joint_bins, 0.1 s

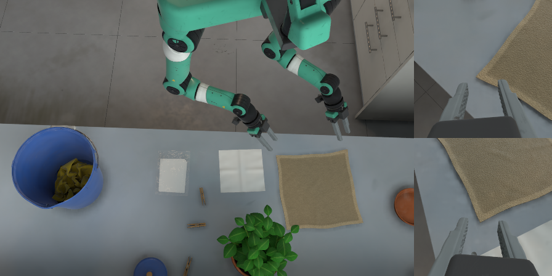R joints -56 -14 104 -9 -50 10, 221 74 103, 46 47 -76, 74 -67 3, 38. L joints 39 -22 111 11 -49 -14, 258 361 103, 58 28 -76, 47 -88 3, 38. Torso joints 267. Base. Camera 644 -316 1491, -34 10 -93, 26 97 1

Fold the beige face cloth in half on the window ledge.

128 128 131 128 126 128 121 128 128 130 128 126 129 121 121 128 128 128
